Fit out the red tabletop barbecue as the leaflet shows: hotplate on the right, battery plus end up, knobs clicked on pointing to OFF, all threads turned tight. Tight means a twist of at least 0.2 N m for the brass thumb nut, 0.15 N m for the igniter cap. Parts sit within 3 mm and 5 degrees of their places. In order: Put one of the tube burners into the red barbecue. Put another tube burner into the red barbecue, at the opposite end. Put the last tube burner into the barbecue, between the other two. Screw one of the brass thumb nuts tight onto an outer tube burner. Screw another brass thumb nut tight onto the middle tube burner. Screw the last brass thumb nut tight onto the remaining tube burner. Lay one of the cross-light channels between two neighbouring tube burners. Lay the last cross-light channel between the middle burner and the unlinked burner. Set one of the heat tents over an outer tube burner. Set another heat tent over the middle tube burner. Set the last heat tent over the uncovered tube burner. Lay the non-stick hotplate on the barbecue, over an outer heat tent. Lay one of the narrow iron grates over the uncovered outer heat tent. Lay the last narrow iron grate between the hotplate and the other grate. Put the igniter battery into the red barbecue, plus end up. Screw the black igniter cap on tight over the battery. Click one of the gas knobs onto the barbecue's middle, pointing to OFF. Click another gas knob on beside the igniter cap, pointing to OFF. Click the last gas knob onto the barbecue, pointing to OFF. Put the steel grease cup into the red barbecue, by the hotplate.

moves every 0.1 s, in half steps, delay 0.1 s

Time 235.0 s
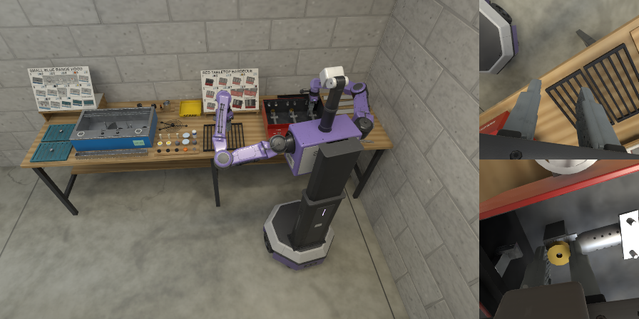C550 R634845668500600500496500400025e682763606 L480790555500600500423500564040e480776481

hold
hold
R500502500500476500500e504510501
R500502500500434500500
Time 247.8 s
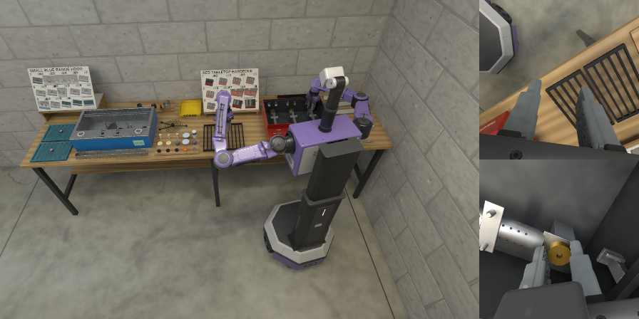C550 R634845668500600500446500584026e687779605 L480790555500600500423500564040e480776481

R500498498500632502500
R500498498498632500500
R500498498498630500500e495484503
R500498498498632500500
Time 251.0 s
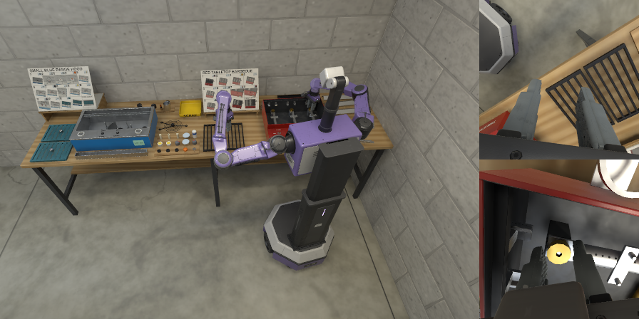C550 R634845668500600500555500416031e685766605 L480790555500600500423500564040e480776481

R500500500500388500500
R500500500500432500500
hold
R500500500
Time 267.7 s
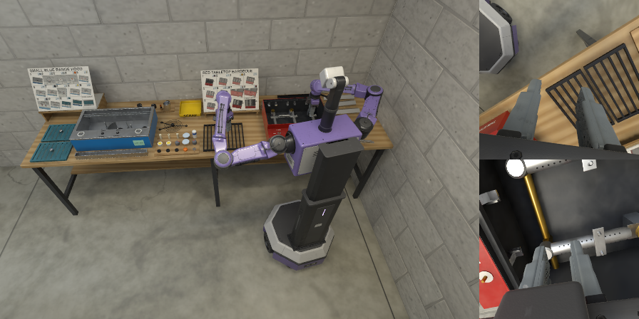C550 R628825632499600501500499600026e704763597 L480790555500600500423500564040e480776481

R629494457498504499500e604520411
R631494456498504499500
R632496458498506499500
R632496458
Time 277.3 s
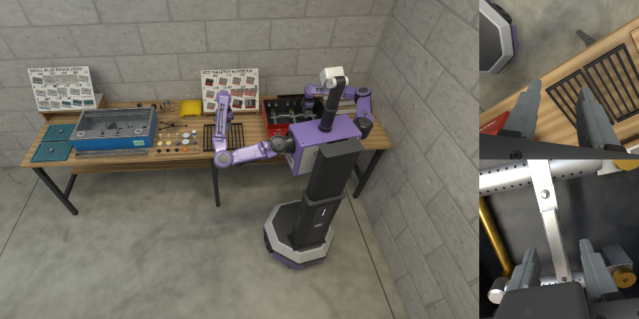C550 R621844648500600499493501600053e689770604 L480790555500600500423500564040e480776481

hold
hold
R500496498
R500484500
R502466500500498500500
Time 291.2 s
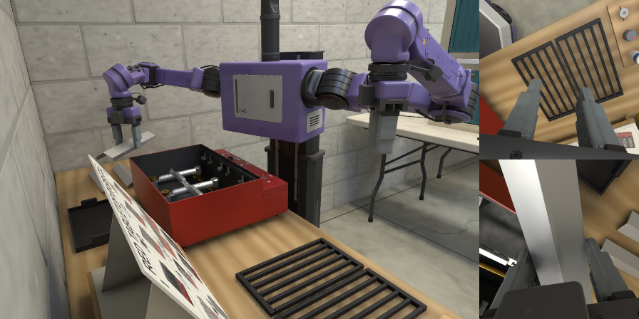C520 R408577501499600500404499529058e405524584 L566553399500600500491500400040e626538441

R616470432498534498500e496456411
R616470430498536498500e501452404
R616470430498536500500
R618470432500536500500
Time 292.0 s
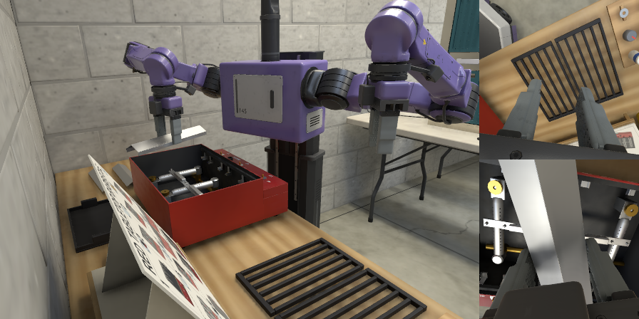C520 R447567477499600501425499566058e409506551 L566553398500600500491500400040e626538441

R616470432498536500500e568450400
R614472431498536500500e574456408
R600490440498530498500e567470421
R578508454498524498500e553486436
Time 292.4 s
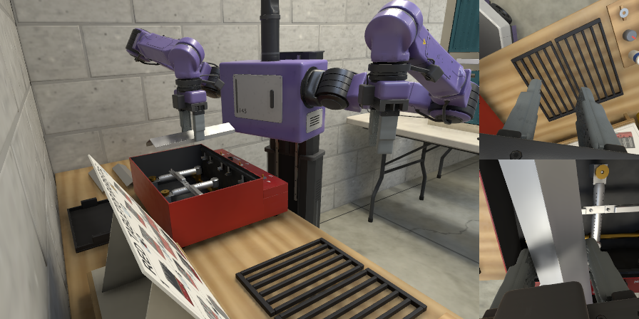C520 R467561465499600500441499581058e420497534 L566553398500600500491500400040e626538441

R547522472
R522524486
R505516497
R500508500
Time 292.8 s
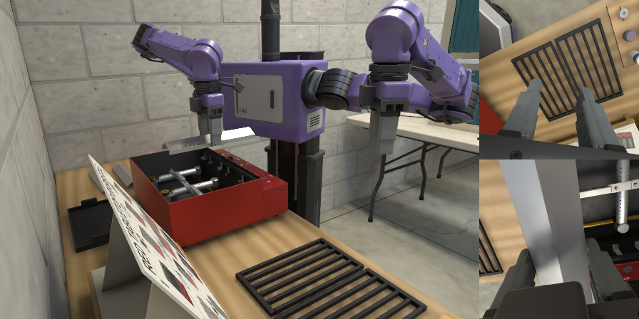C520 R477564459500600500450500586058e427496525 L566553398500600500491500400040e626538441

hold
hold
hold
R496510499
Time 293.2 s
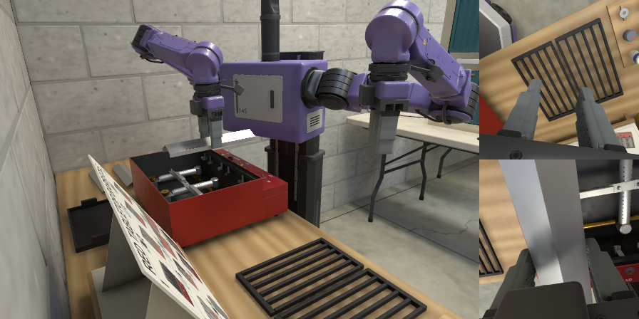C520 R477565459500600500450500586058e427496525 L566553398500600500491500400040e626538441

R490526498500502500500
R482556496e488528489
R479578495500502502500e485538484
R480584496e486542482
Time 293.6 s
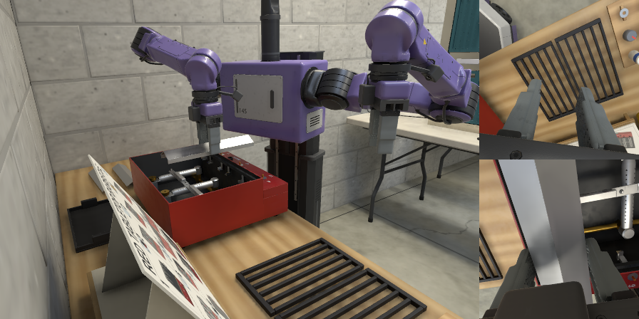C520 R475571458500600500450500587058e426498524 L566553399500600500491500400040e626538441

R486576497e489536485
R494554499
R498534500
hold
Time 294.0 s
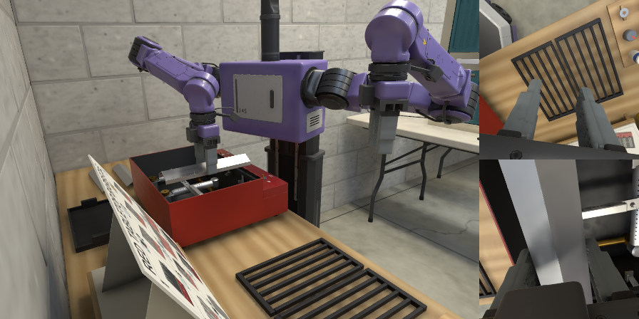C520 R473583458499600500451500587058e424505521 L566553398500600500491500400040e626538441

hold
hold
R500514502
R500530502
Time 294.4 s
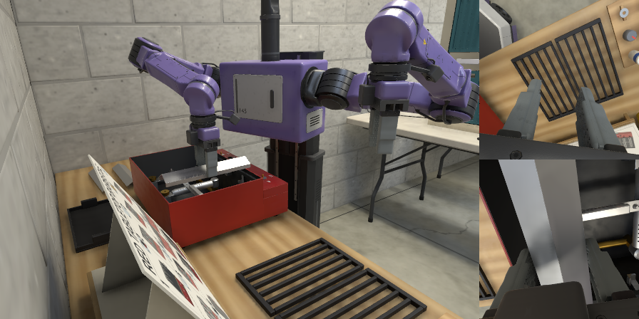C520 R473585458499600500450500587058e424505521 L566553398500600500491500400040e626538441

R500548502e496526489
R500552500e497530487
R500550500e497530487
R500542500
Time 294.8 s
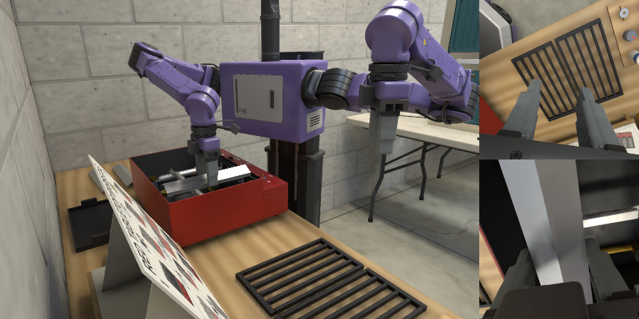C520 R473593458499600500451500587058e423509519 L566553398500600500491500400040e626538441

R500536500
R500534502500500500500
R500530502
R500524502
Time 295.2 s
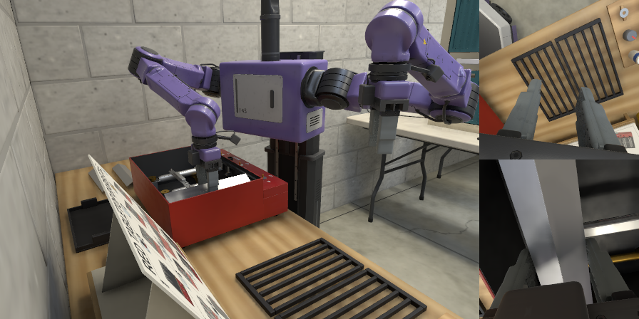C520 R473600458499600500451499587058e423512517 L566553398500600500491500400040e626538441

R500514500
hold
hold
R500502500500500500510
R500502500500500500508
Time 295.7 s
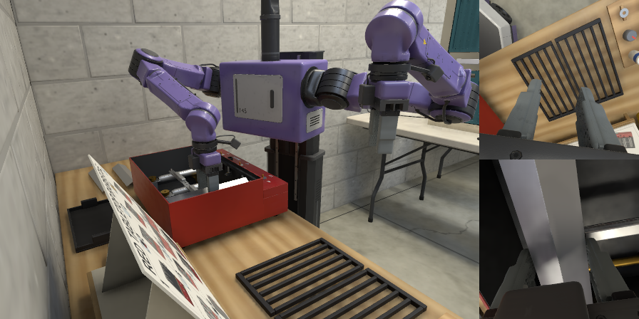C520 R473602458499600500450500587058e424514517 L566553399500600500491500400040e626538441

hold
hold
R500496502
R500482502e497496505
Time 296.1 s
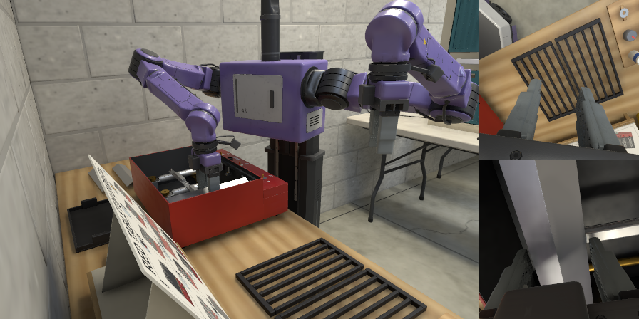C520 R473602458499600500450499587066e424514516 L566553398500600500491500400040e626538441

R498462502e497484512
R495428505500502500500e495466523
R485402511500506500500e494446538
R465394529500514500500e480442561
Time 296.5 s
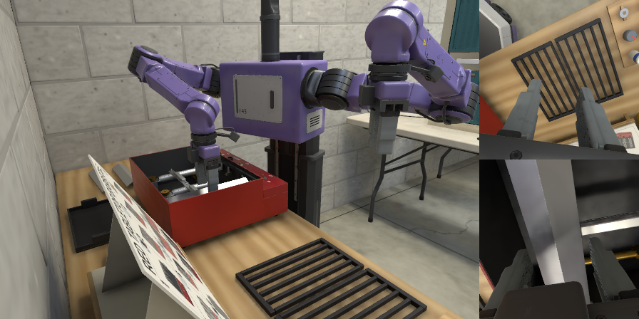C520 R472595458499600500451500587066e423511518 L566553398500600500491500400040e626538441

R442404548500520500500e469446583
R419436570502528500500e457462601
R404466581502532500500e450480612
R394494589502536500500e451498618
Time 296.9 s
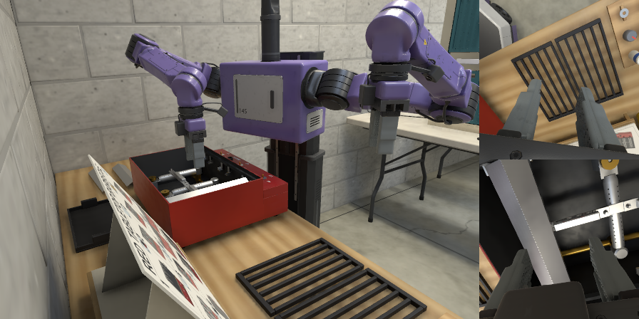C520 R462579466499600499462500593066e418502531 L566553398499600500491500400040e626538441

R392506588502538500500e454510623
R393510591502538500500e462518625
R393510591502538500500e469526626
R393512591502536500500e478532626
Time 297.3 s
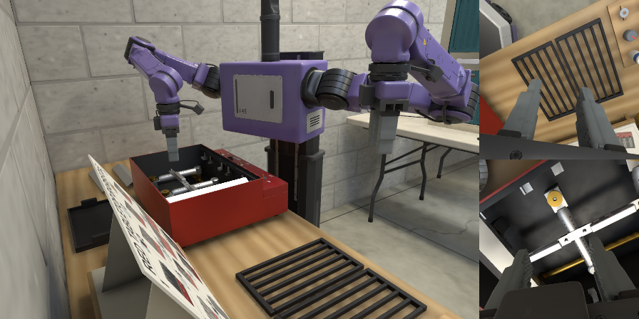C520 R444580482499600500483500599066e410503552 L566553398500600500491500400040e626538441

R393512591502536500500e486540626
R394512589502536500500e495548624
R394512589502538500500e503554622
R394512589502538500500e511562615
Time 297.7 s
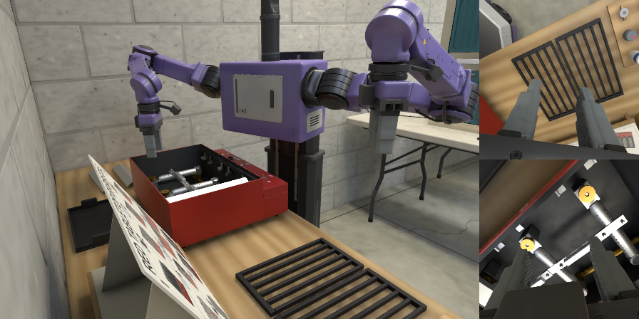C520 R426582497500600500505500600066e407510575 L566553399499600500491500400040e626538441

R393512591502538500500e517570604
R393512591502536500500
R391512590502536502500
R391512590502536502500
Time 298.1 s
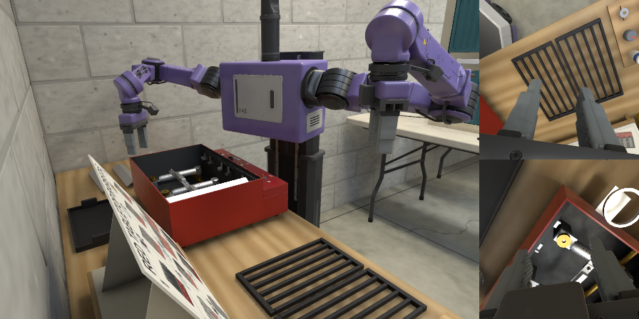C520 R408583512500600499526500596066e409522594 L566553399500600500491500400040e626538441

R391512590502538500500
R393512591502538500500
R393512591502538500500
R393512591502536502500
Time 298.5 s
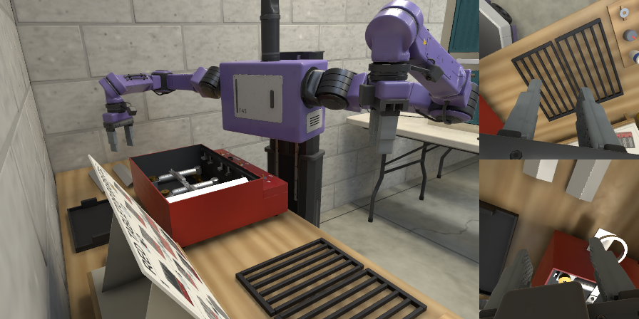C520 R389585527500600499547501588066e415534606 L566553399499600500491500400040e626538441

R391512590502536500500
R393512591502536500500
R391514590502538500500
R394522589502538502500
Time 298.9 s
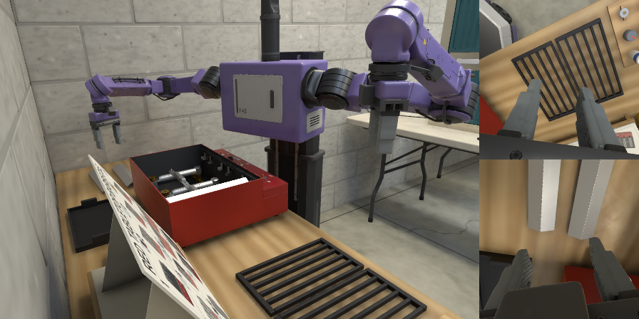C520 R371587542501600499564500576066e419541610 L566553399500600500491500400040e626538441

R399534586502536502500
R411562576502530502500
R427584561502524500500
R451598542502516500500
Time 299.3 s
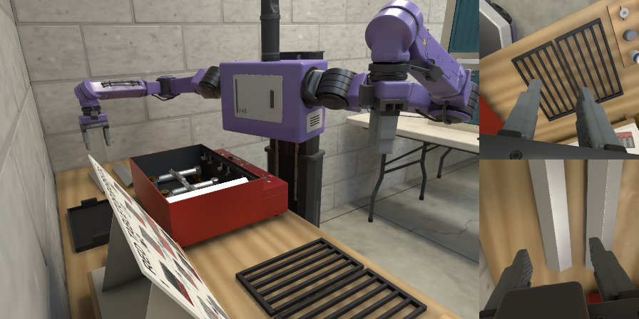C520 R354594556501600499579500562066e419541610 L566553399499600500491500400040e626538441

R472592524502510502500
R489570512
R497546505
R498522502
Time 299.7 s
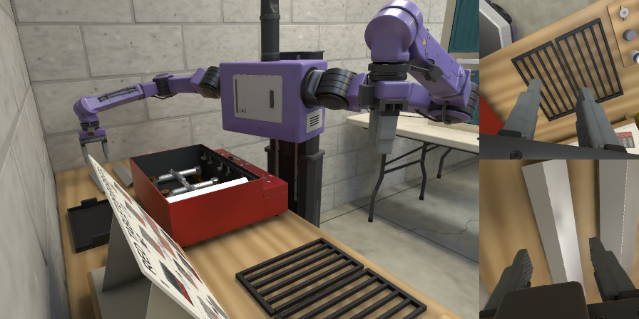C520 R349609560500600500582500557066e417539608 L566553399500600500491500400040e626538441

hold
hold
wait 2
R506492493
R512490484
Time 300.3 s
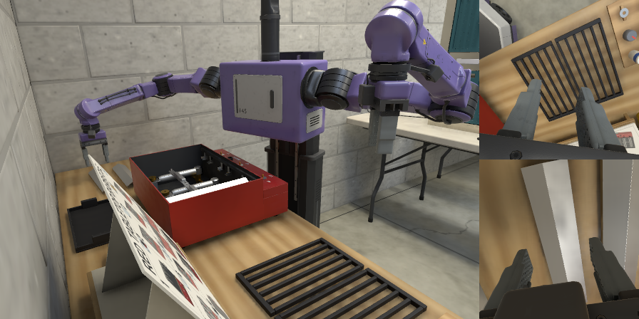C520 R349610560500600500582500557066e417538608 L566553399500600500491500400040e626538441

R522506466
R529536455
R523566462
R513582480
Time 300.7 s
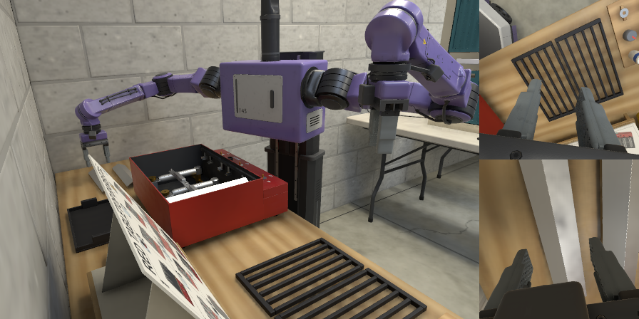C520 R352611556500600500582500557066e416538607 L566553399500600500491500400040e626538441

R503578495
R500562500
R500540500
R500526502
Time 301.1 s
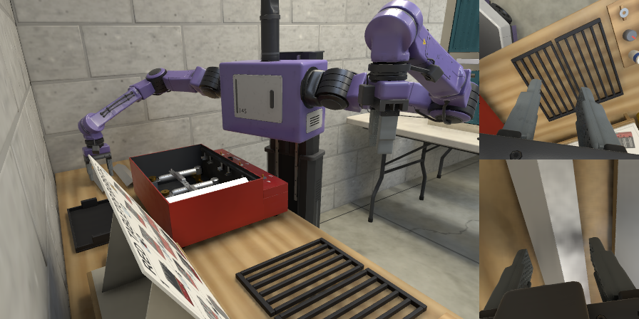C520 R354624553500600500582500557066e412533601 L566553399500600500491500400040e626538441

R500514500
hold
R500502500
hold
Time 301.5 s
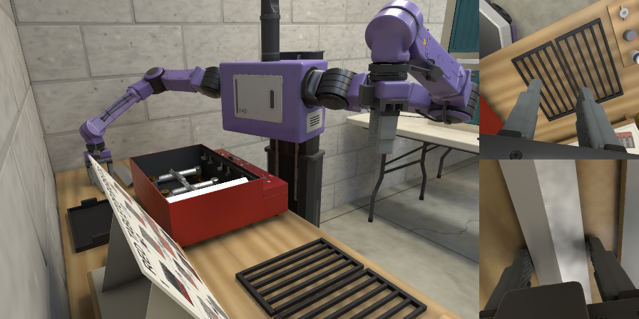C520 R354628553500600500582500557066e411532600 L566553399500600500491500400040e626538441

hold
R500500500500500500487
hold
hold
hold
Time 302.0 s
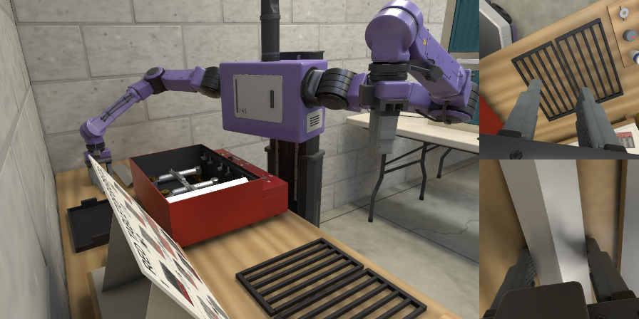C520 R354628553500600500582500557058e411533600 L566553399500600500491500400040e626538441

R500492500
R500476500
R500446500
R500412500
R502386498
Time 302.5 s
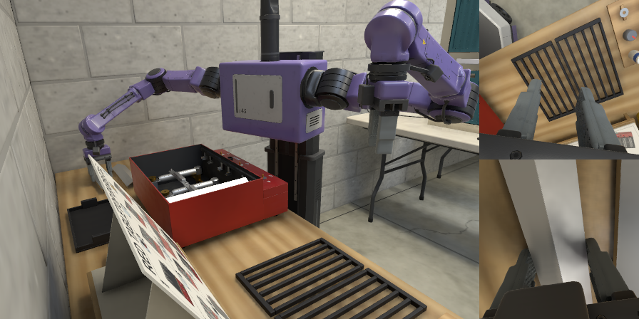C520 R354623553500600500582500557058e412533602 L566553398500600500491500400040e626538441

R507372497500498500500
R517370489502492498500
R533376479502486498500
R557392464502476498500
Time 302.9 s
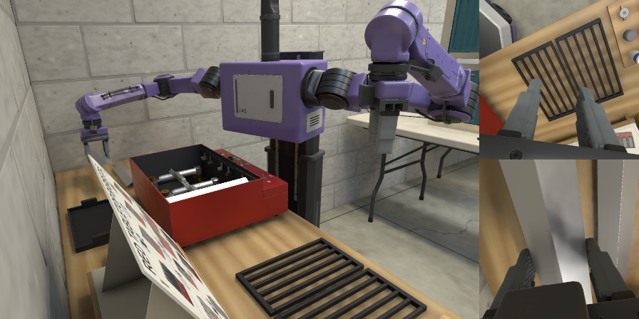C520 R355602552499600500581501559058e417540609 L566553399500600500491500400040e626538441

R579414450500468498500
R596438440500460498500
R606458432500456498500
R610472429500454498500
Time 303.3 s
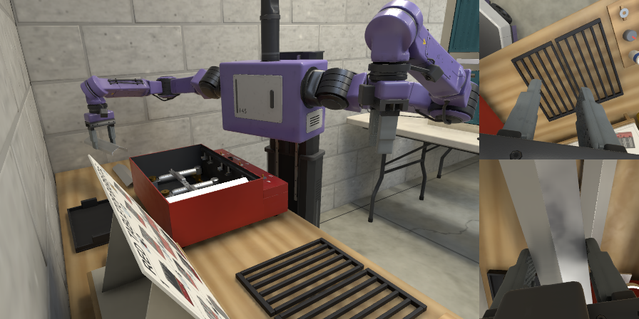C520 R369587544499600500568501573058e419541610 L566553399500600500491500400040e626538441

R612478429500454498500
R612480429500454498500
R612480429500452498500
R612480429500452500500
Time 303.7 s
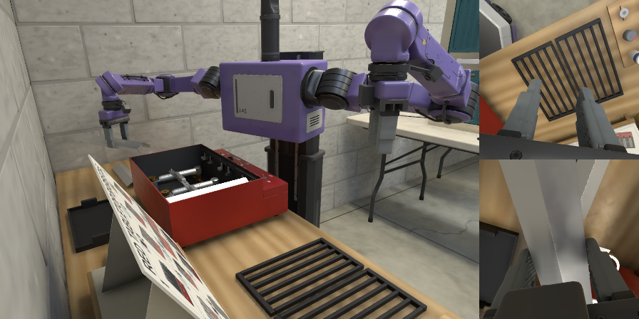C520 R387583531499600500546500589058e418540609 L566553399500600500491500400040e626538441

R612480429500452498500
R612478429498454498500
R613478427498454498500
R612480429498454498500
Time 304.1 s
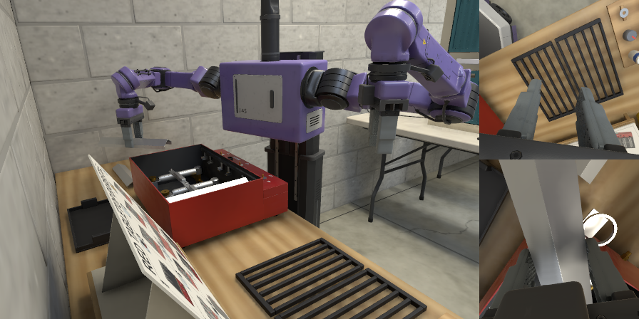C520 R406580519499600500519500598058e414531604 L566553399500600500491500400040e626538441

R612480429500452498500
R612480429500452498500
R612480429498452500500
R612480429498454500500e495424394
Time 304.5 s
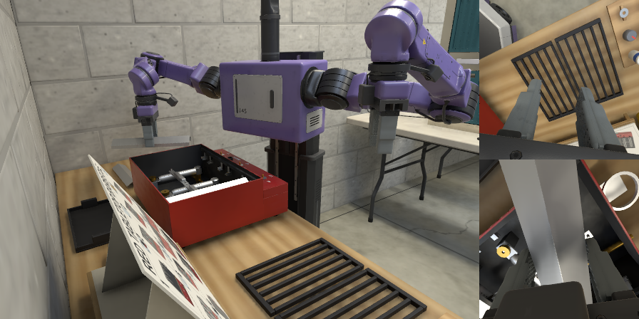C520 R425577507499600501491499600058e409516591 L566553399500600500491500400040e626538441

R614480429498454498500e500434389
R612488429500454498500e506442380
R610504431498454498500e511458377
R593528441498462498500e509480389
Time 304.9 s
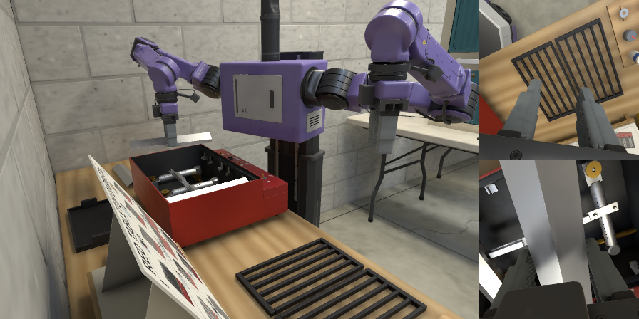C520 R444574495499600501465499594058e409503572 L566553399500600500491500400040e626538441

R567554460498474498500e501506414
R535560479498486498500
R514550493
R504530499
